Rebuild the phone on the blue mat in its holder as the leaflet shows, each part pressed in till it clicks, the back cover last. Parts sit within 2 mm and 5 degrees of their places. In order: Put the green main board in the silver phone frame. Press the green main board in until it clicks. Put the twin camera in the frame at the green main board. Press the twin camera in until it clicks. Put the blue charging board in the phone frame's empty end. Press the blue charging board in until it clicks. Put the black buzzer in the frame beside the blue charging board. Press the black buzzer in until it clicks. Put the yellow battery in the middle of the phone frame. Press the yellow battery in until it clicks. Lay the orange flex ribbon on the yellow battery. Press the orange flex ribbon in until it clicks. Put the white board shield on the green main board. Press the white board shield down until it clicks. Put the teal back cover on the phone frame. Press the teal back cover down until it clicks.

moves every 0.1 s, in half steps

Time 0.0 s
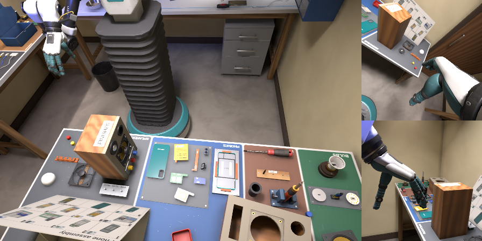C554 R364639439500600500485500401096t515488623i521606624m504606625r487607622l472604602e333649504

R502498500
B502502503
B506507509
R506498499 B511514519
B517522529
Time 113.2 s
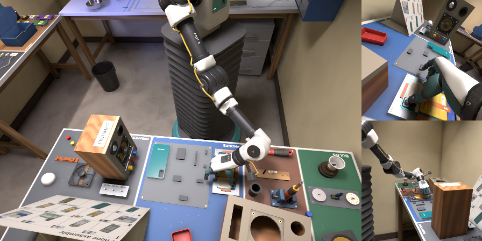C554 R524705325487596477402490517065t520486622i515590625m506543574r490540566l479539559e524643403

R494476511t496508501
R494484509t496518503
Rt497517502
hold
hold
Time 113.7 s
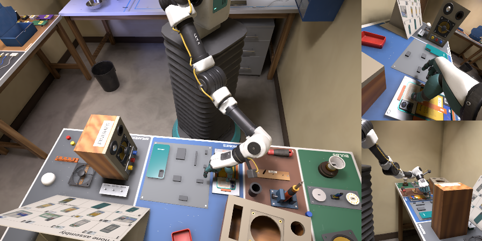C554 R523703326485596476402489517050t516502624i515590625m506543574r490540566l479539559e523644405

hold
hold
R486496511
R467496518500500498500
R438498527
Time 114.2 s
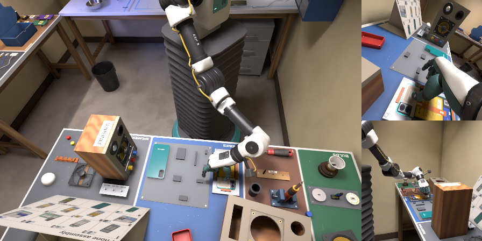C554 R521703328485596476402489517049t515503624i515590625m506543574r490540566l479539559e520647406

R419496535499500496500
R406496541499498496500
R402494542499498494500
R398496544
R398496544499500496500
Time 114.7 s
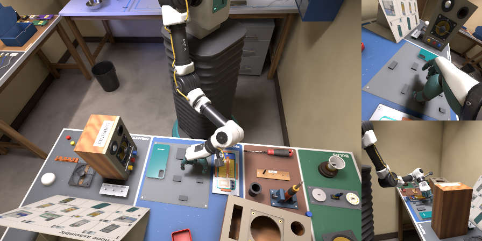C554 R498702337489596476402493516049t515503624i515590625m506543574r490540566l479539559e495658417

R398496544499498494500
R398494542499498494500
R398494542499500496500
R400496542499500496500
R407498539499498496500
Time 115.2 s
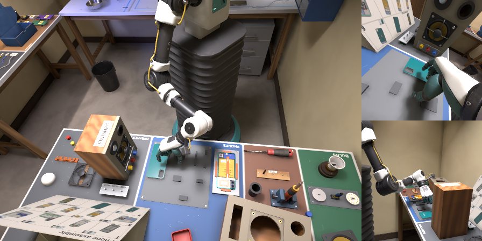C554 R473702347494596474401498515049t515503624i515590625m506543574r490540566l479539559e462655425

R421502534499498496500
R449512523
R476520512
R494516503
hold
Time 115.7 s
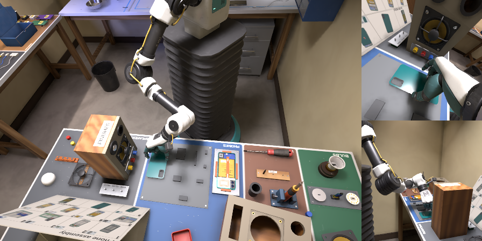C554 R461705352496596474401500514049t515503624i515590625m506543574r490540566l479539559e446647428

hold
hold
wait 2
R504498501
hold
hold
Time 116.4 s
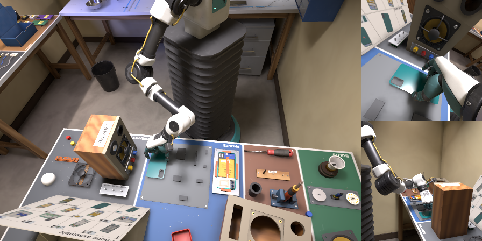C554 R461706352496597474401500515049t515503624i515590625m506543574r490540566l479539559e447648428

hold
R502504500502500498500
R502512498
R502514498
R502512500
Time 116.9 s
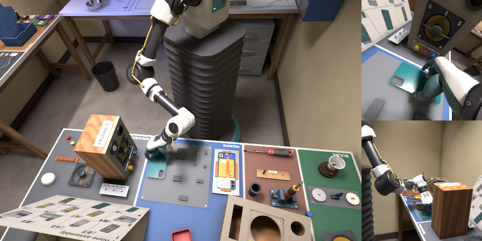C554 R461708352497597475401501515049t515503624i515590625m506543574r490540566l479539559e448649428

R502506502
R502502502
hold
hold
Rt500507500i500495500
hold
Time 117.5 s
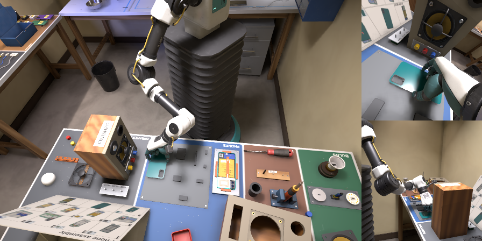C554 R461709352497597475401501515044t515506624i515587625m506543574r490540566l479539559e448649429

Ri500495500
Rt500505500i500495500
Rt500505500i500495500
Rt499500500i500499500
Rt500504500i500495500m500500499r500500499
Rt500508500i500492500m500500497r500500497l500500498
Rl501500497
